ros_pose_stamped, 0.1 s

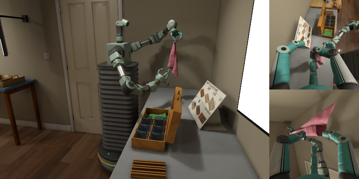R 490 -38 320, 48 74 47, -59 67 -45, 55, tips 0 -35 146, 30 17 147, -31 18 146. L 563 39 601, 20 -74 -64, -80 -50 33, 20, tips 0 5 144, 33 -19 147, -7 -8 145. Base. Camera 572 -1774 670, -21 93 -29, 98 22 -1
right_pose: {position: {x: 0.4901, y: -0.0376, z: 0.3196}, orientation: {x: -0.355, y: 0.370, z: 0.195, w: 0.836}}
right_gripper: {position: 0.0547}
right_thumb: {thumb_x: 0.0000, thumb_y: -0.0351, thumb_z: 0.1465}
right_index: {index_x: 0.0304, index_y: 0.0173, index_z: 0.1466}
right_middle: {middle_x: -0.0312, middle_y: 0.0179, middle_z: 0.1463}
left_pose: {position: {x: 0.5633, y: 0.0387, z: 0.6005}, orientation: {x: 0.822, y: -0.382, z: 0.269, w: 0.325}}
left_gripper: {position: 0.0200}
left_thumb: {thumb_x: 0.0000, thumb_y: 0.0047, thumb_z: 0.1440}
left_index: {index_x: 0.0331, index_y: -0.0190, index_z: 0.1466}
left_middle: {middle_x: -0.0072, middle_y: -0.0085, middle_z: 0.1448}
base: {forward: 0.0000, left: 0.0000, turn_left: 0.000}

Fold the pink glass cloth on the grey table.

right_pose: {position: {x: 0.4941, y: -0.0328, z: 0.3234}, orientation: {x: -0.378, y: 0.338, z: 0.183, w: 0.842}}
right_gripper: {position: 0.0381}
right_thumb: {thumb_x: 0.0000, thumb_y: -0.0320, thumb_z: 0.1455}
right_index: {index_x: 0.0264, index_y: 0.0153, index_z: 0.1456}
right_middle: {middle_x: -0.0282, middle_y: 0.0159, middle_z: 0.1453}
left_pose: {position: {x: 0.5635, y: 0.0387, z: 0.6005}, orientation: {x: 0.822, y: -0.381, z: 0.269, w: 0.325}}
left_gripper: {position: 0.0052}
left_thumb: {thumb_x: 0.0000, thumb_y: -0.0020, thumb_z: 0.1403}
left_index: {index_x: 0.0326, index_y: -0.0183, index_z: 0.1465}
left_middle: {middle_x: 0.0019, middle_y: 0.0011, middle_z: 0.1384}
base: {forward: -0.0001, left: 0.0000, turn_left: 0.001}
